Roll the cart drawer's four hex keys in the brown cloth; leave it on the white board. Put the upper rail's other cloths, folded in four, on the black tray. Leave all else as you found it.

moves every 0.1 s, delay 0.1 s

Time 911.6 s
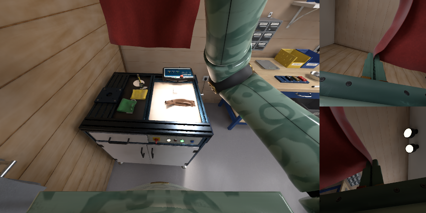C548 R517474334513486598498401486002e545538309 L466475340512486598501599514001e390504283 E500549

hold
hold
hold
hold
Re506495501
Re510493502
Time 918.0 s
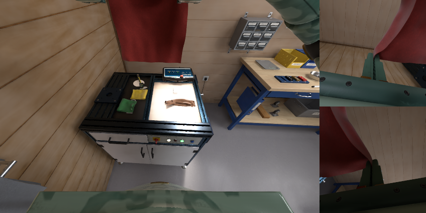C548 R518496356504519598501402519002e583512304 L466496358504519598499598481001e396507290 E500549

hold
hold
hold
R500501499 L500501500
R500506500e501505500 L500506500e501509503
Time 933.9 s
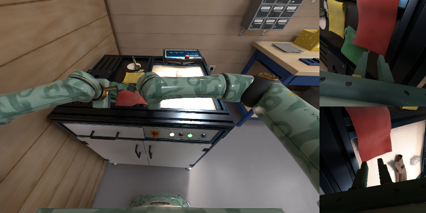C548 R496590344501579561502439579023e568547306 L445590346502580561498561421022e380551278 E500549

L500496498
hold
hold
R510496497 L506499502497493499503e511494513
R519491495500501500503 L513498504494487498504
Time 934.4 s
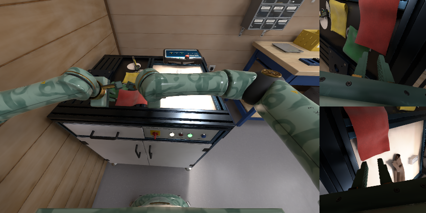C548 R496588343501579561502439579023e568544307 L445588345502580560498560420022e380549278 E500549

R523490495 L516497505493485498500
R523491495 L515498505492485498500
R522490495501501500500 L514498505492485497500
R522490495 L515498504492485497503
R522490495 L515498504493485498500
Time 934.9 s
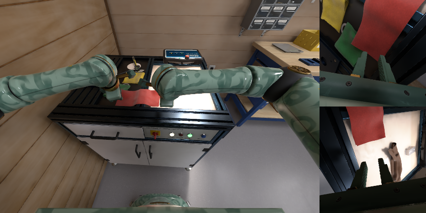C548 R509583341502579562503438579026e580541305 L454588348490588546526547416030e392545291 E500549

R522490495500501500500 L516498504493485498500
R522490495 L516498504492485497500
R522490495500501499500 L515498504492486497500
R522490495 L515498504493486497500
R522491495500501500500 L516498504493485497503
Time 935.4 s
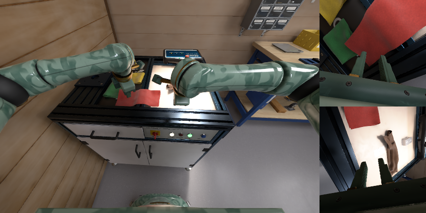C548 R521577338503578562504438578026e591537301 L462587351483594528551533421029e406539300 E500549

R520493496 L517500504495485496500
R518496497 L519503504498485496500
R517497497501500499500 L519505504498485496500
R517497497501500499503e516504491 L519505505498485495503
R518496498 L519504505499485495500
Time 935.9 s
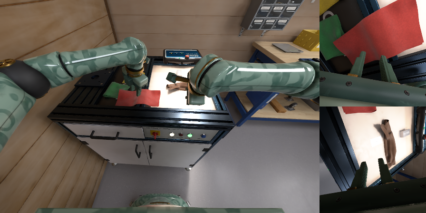C548 R532575336503578563504437578028e602535296 L472589353484597516574522437036e419537305 E500549

R518497498501500500500 L519504504499485495500
R517497497 L519504504499485495500
R517497497 L520505505498485495500
R517496497501501500500 L520504505498485496500
R518497498 L520504504499485496503
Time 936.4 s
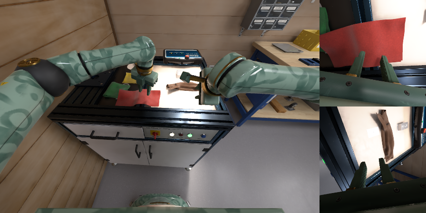C548 R542573335503577563504436577029e611537290 L483591356489599508591513461035e430537307 E500549

R518497498 L519504504499485495500
R517497497 L519504505499485495500
R517496497501500500500 L519504505499485495500
R516496497 L518505505499486496500
R512498497 L512508503499492497500
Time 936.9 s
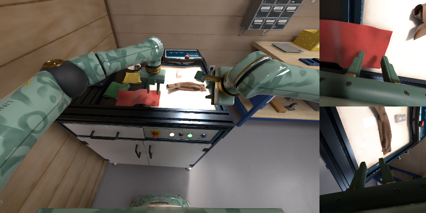C548 R552571334504576565505435576029e619537282 L494594359496600503599504489038e442538308 E500549

R508499498 L506511501
R505499499 L502513500
R505498499 L501513500501500500500
R505498499 L501513500
R505499498 L502512499
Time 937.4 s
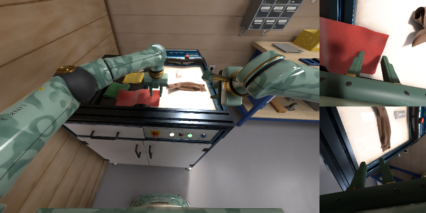C548 R556571333504576565505435576029e623538277 L497601360498600502600503494038e446542307 E500549

L501507499
hold
hold
hold
L500501500
L501503500
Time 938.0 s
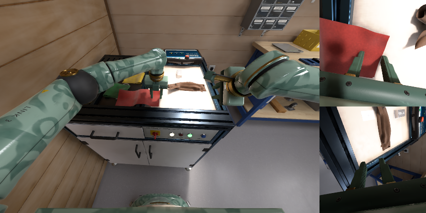C548 R557571333504576565505435576029e624538276 L497603360498600503600503494038e447544307 E500549

L501504499
L501503499
hold
hold
L499502499499500500497
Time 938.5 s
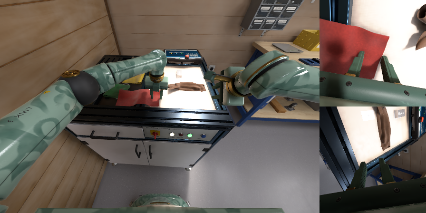C548 R557571333504576565505435576029e624538276 L497605360498600503600502494038e447545307 E500549

L498502499499500500493
L497502500
L497502500500500501496
L497501500
L497501500500500500496
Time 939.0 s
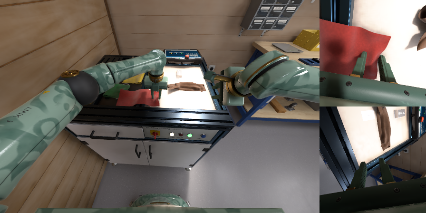C548 R557571333504576565505435576029e624538276 L497605360498600502600503494028e447545307 E500549

L496501500
R500499500
L498501499
hold
hold
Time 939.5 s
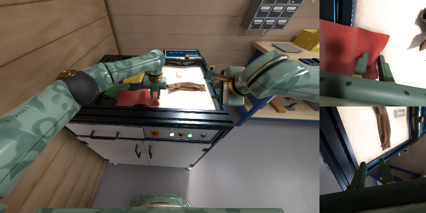C548 R557571333504576565505435576029e624538276 L496605360498600502600502494024e445545307 E500549

L498501500500500500496
L497501500500500500490
L497501500
L497501500500500501496
L497501500
